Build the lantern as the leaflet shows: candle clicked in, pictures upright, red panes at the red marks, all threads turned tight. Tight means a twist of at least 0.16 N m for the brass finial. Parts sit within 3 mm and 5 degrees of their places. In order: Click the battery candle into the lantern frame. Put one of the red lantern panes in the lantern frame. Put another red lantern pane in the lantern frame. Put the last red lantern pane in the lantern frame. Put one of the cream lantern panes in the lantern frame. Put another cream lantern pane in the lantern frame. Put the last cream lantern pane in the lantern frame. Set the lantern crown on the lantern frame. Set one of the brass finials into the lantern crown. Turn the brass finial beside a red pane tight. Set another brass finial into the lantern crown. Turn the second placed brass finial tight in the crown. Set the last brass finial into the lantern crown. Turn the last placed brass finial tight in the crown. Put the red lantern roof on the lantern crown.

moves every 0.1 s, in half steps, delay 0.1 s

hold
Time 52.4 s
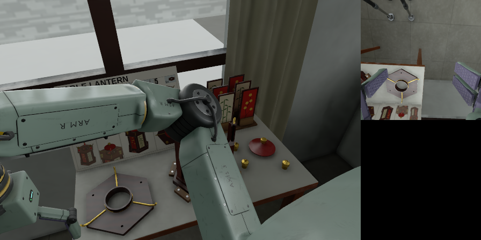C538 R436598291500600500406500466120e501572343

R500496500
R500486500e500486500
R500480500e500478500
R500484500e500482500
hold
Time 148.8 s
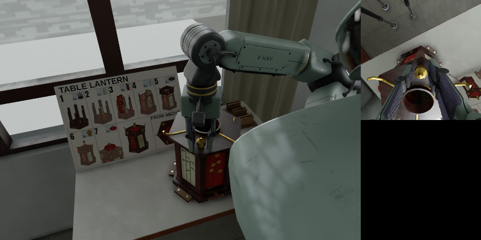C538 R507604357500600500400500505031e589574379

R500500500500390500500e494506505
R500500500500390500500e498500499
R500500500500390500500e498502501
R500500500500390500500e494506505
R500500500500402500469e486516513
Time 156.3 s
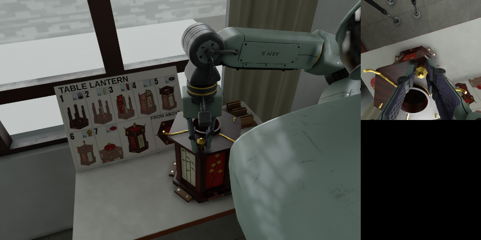C538 R508605358500600500400500509022e594565371

R498498499500610500500e497502503
R498498499500612500500e497502503
R498498499500612500500e497502503
R498498501500612500500e499494496
R498498501500610500500e502492494
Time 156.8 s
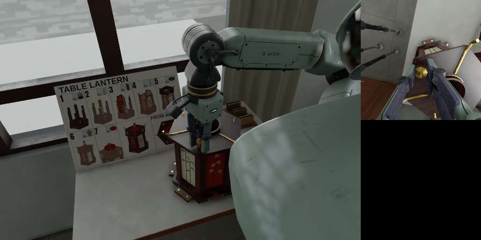C538 R508605357500600500457500590022e594565371

R499498502500610500500e501496498
R499498502500612500500e498500501
R499498502500612500500e497502503
R499498502500612500500e497504503
R499498504500612500500e497504503
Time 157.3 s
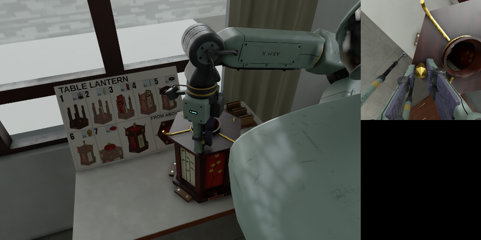C538 R507605357500600500555500584022e594564371

R499498504500612500500e501498498
R501498504500612500500e502494494
R501498502500610500500e503496497
R501498502500612500500e500500500
R501498502500610500500e499502502
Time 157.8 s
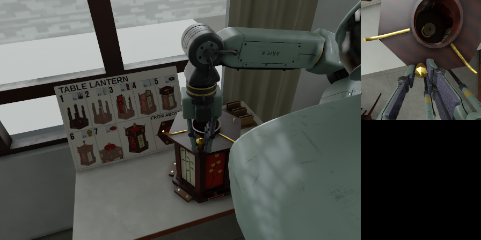C538 R507605357500600500600500496022e594564371

R501498502500612500500e506486485
R501498502500614500500e509476476
R501498502501606498500e511462464
R501498502501564498500
R501498502501524498500
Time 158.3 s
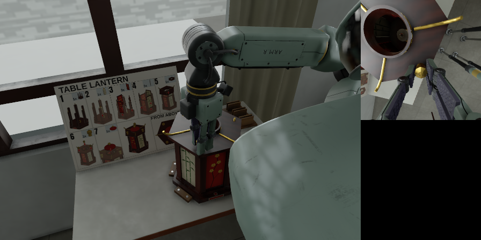C538 R507605357500600500550500413022e596559366

hold
hold
R501498502500456500510
R501498502500410500509e481558557
R501498502500390500500
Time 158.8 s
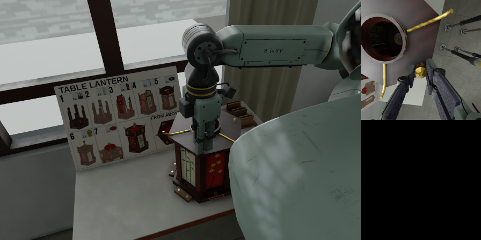C538 R507604357500600500550500414023e596559366

R500500500501392498500e465570563
R501500498502392499500e470554545
R500502500500392500500e486524519
R500502500500392500500e500500500
R501500498500390500500e497504503
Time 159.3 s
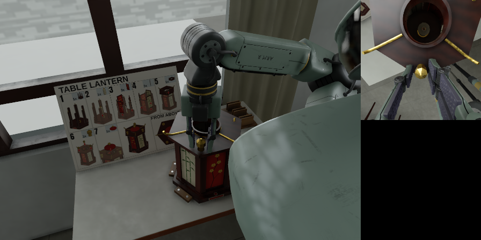C538 R507604358500600500600500496031e590574379

R501500498500392500500e495504503
R500500500500392500500e501498498
R500500500500392500500e500500500
R500500500500392500500e497502503
R499500502500392500500e500500500
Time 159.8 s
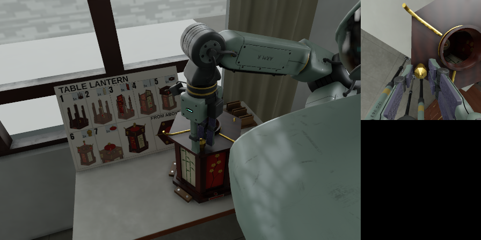C538 R508604357500600500557500582031e589574379

R500500500500390500500e503496497
R500500500500392500500e503496497
R500500500500390500500e499502502
R500500500500392500500e500500500
R500500500500390500500e503496497
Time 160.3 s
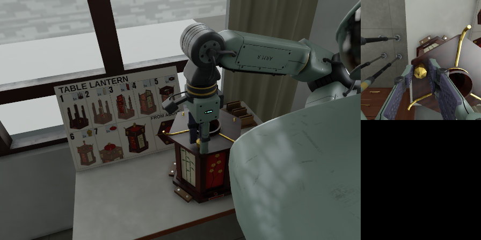C538 R507604358500600500462500592031e589574379

R500500500500392500500e497504503
R500500500500392500500e496506505
R500500500500392500500e500500500
R500500500500392500500e504494495
R500500500500392500500e500500500
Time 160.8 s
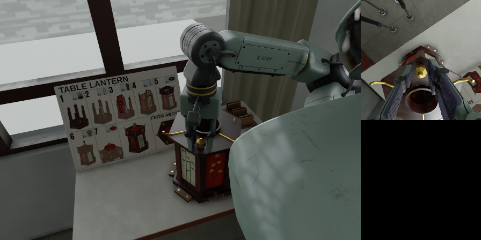C538 R507604358500600500401500517031e589575380

R500500500500392500500e497504503
R500500500500390500500e500500500
R500500500500388500500e503496497
R500500500500392500500e504494495
R500500500500406500469e494508507
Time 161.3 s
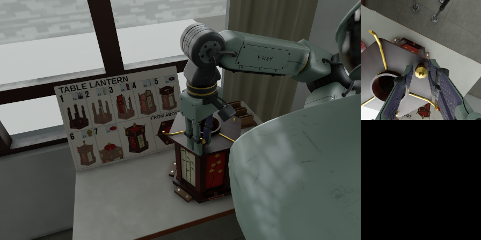C538 R507604357500600500432500426031e589574380

R500500500500482500500
R500500500500562500500e525454464
R500500500500606500500
R500498500500616500500e524448455
R500498500500618500500e510478480
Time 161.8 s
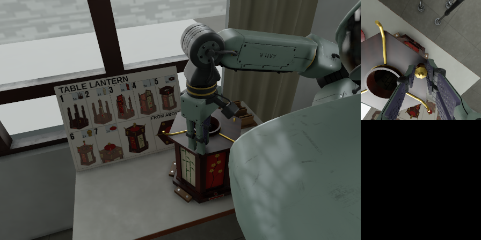C538 R507605357500600500430500428022e593567374

R500498500500614500500e501496498
R500498500500612500500e499500502
R500498500500614500500e498502501
R500498500500614500500e498502501
R500498500500614500500e499494496
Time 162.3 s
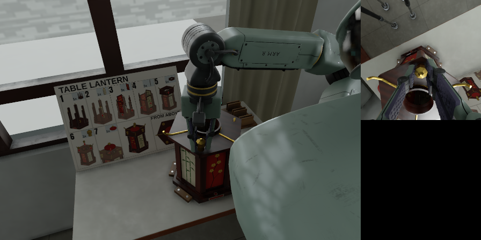C538 R508605357500600500403500525022e594565371

R498498499500614500500e499492496
R498498501500616500500e499496498
R498498501500614500500e498500501
R499498502500612500500e498502501
R499498502500612500500e497502503
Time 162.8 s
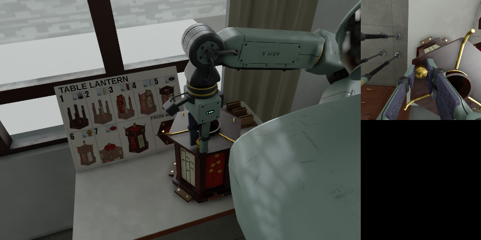C538 R507605357500600500474500597022e594564371

R499498502500616500500e497502503
R499498502500612500500e499502502
R501498502500614500500e499502502
R501498502500614500500e499502502
R501498502500612500500e502492494
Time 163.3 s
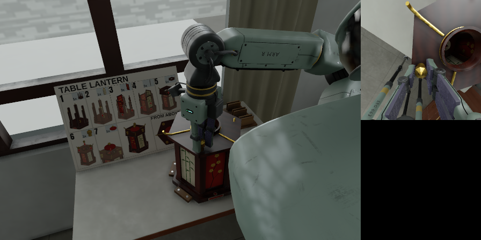C538 R507605357500600500570500571022e594565371

R501498502500612500500e503490490
R501498502500614500500e502496494
R501498502500616500500e500500500
R502498501500616500500e499502502
R502498501500614500500e504494495
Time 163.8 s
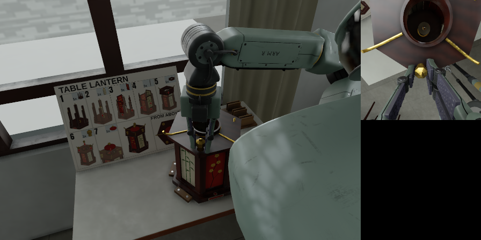C538 R507605357500600500597500476023e594564371

R502498501501610498500e511468470
R502500501500584500500
R502500501500554500500
R502500501500532500500
R502500501500520500500
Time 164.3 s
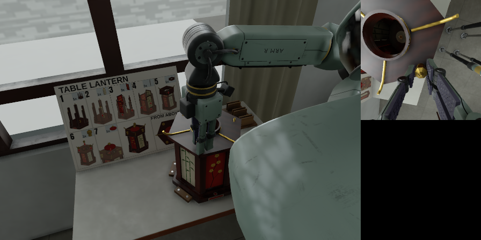C538 R507604357500600500549500413022e596557364

hold
R502500501500504500500
hold
hold
R500500500500502500510
hold
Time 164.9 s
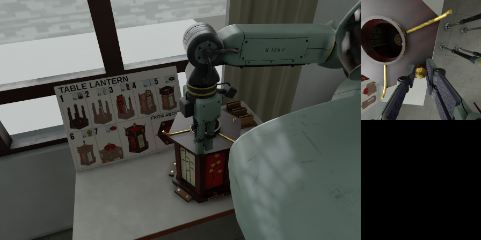C538 R507604357500600500541500409022e597556362

hold
hold
hold
hold
R502468501
R504436501501496498500e490488497
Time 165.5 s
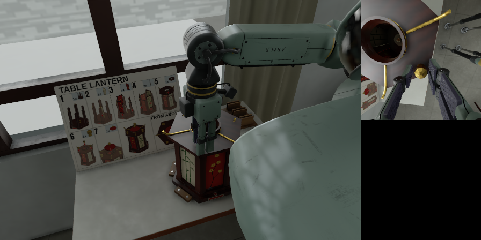C538 R507604357500600500540500408032e597556362

R514428508501476496500
R528440519504454493503
R544462528504442493503
R555480533507436492500
R562496537509434492500
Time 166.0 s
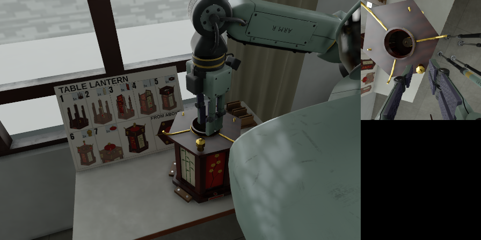C538 R513590361503600503564500423032e597558365

R560504536509436492504e535552510
R560512536508434494500e550540486
R559520534510434495504e558536471
R558530530511436497500e563542464
R554536528511436497500e567544455
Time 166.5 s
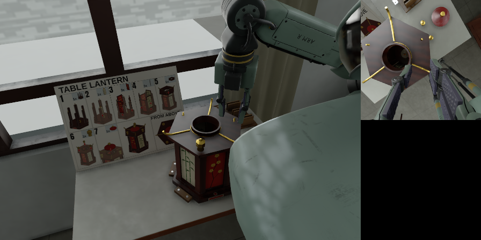C538 R529591370503599513596501472037e608571365

R553538526511436499500e569544443
R551540525510436501500e567546434
R551542525510434501503e568550426
R551540525510434503500e560552424
R550542523509434505500e555556418
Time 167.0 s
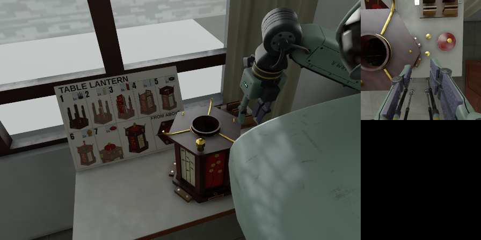C538 R543602377493598521595500531040e626584349

R548542522509436505500e546554422
R545546524509436505500e537550425
R541550523507434506500e528546433
R536556519506434508503e518572459
R527560516506436508500
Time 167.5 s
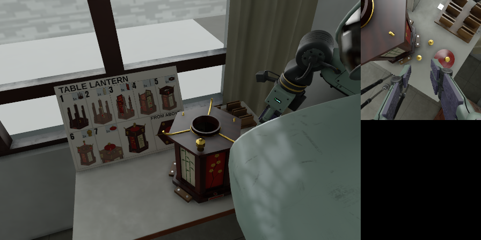C538 R555614384476595518561500579040e637598330

R514566515506436508500e502572492
R503566509504436507500e499556496
R494564505502444507500e493556508
R487558502500454506500
R487538500501472504500
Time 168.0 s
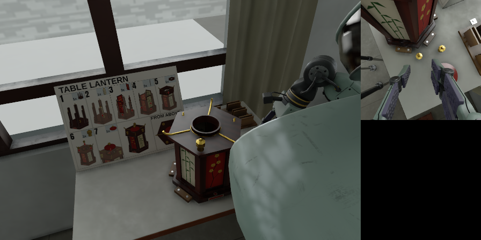C538 R559631387461592503508500600043e638618328

hold
hold
hold
R493524504501492498500
R481546507501484498500
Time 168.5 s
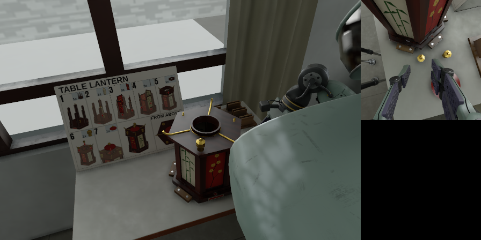C538 R557636387459591498496500600043e637623330

R476556503498482499500
R479548500500484500500
R488528499500490500500
R496510499
hold
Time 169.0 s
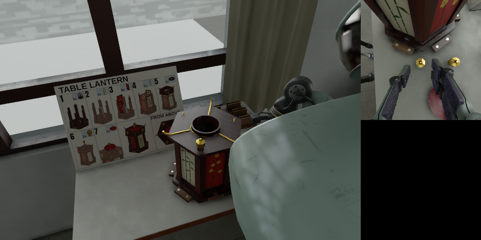C538 R552647387460591493482500598043e634629333

hold
R490520497
R481540494500500500490
R476548495
R482540497
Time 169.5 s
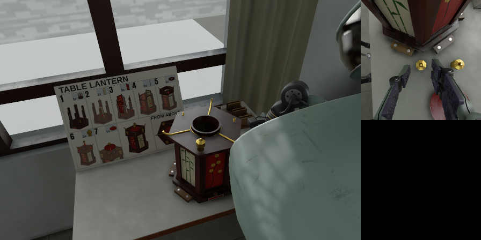C538 R550651387460591492482500598042e633632333

R490524497
R496508499
hold
R500500500500500500486
hold
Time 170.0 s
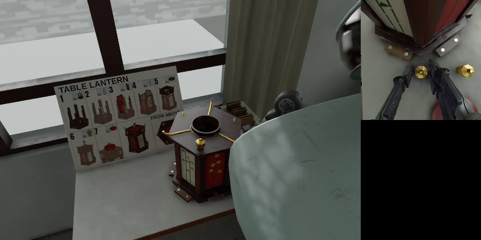C538 R548657386460591492482500598033e633635333

hold
hold
hold
hold
R500500500500500500495
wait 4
R513468504
R527434506
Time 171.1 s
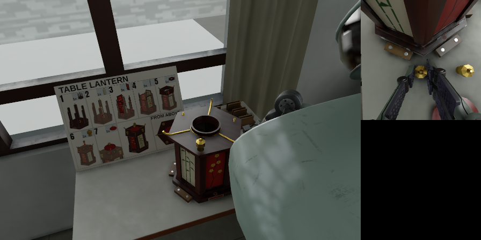C538 R548657386460591492482500598022e633635333

R540410507e520430497
R542404506500498500500e521410492
R538398507500488500500e519396493
R527396506500478500500e508392507
R504398501500470500500e495386517
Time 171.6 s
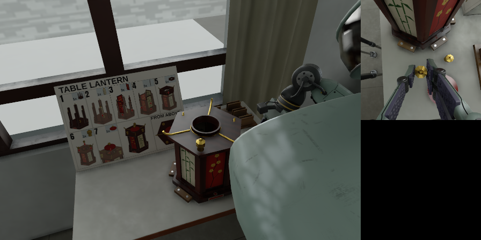C538 R557635388460591492479500598022e637616332

R480400498500466500500e482392532
R460400494500464500500e472392538
R447410495500466500500e463414549
R433422495498466499500e454436566
R426440497498466501500e449456573
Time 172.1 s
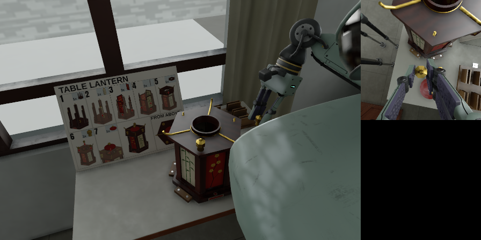C538 R551608388465592481451500587022e631588341

R430464496499476502500
R441482495499486502500
R464494496
R488498499500498500500
R500500500
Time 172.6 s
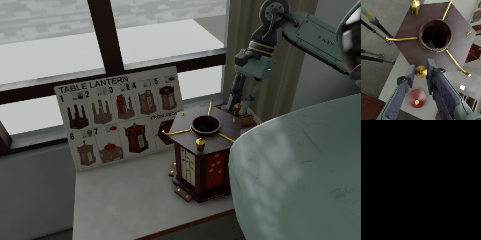C538 R535599387469591473435500576022e621580355

hold
R500502500
R495508494
R492516491
R494518492
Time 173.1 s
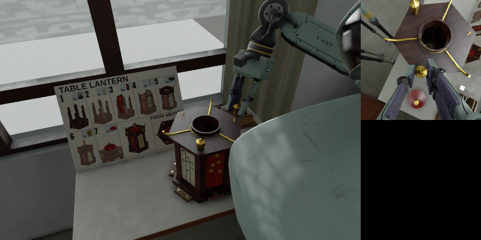C538 R535600386469591474435500576022e621580355

R499516498
R500514500
R500512500
R500508500
hold
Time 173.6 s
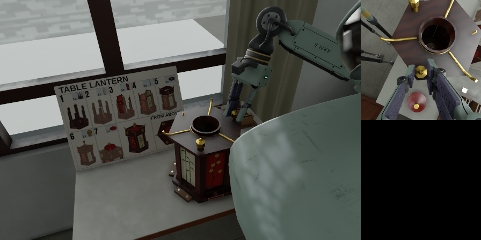C538 R534604385469591473435500576022e622583355

hold
R500504500500500500510
R500504500500500500508
R500504500
hold
R500500500506500495500
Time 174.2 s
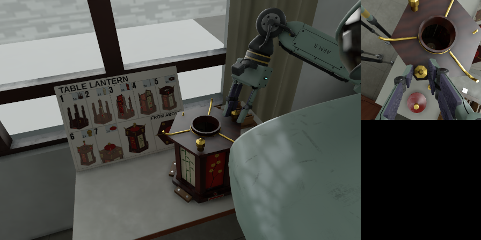C538 R534604385469591473435500576031e622583355

R500500500512500489500
R500498500516500482500
R498498499519500477500e484448491
R498500499522500475500
R499500498522500475500
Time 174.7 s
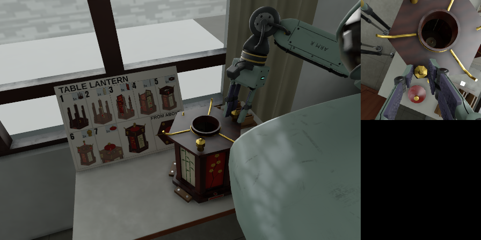C538 R534604385480597483435500576031e620576354

R501498498519500477500
R500498500516500480500
R498498499512476487500
R498500499506436495500
R499500502502404499500e498552543
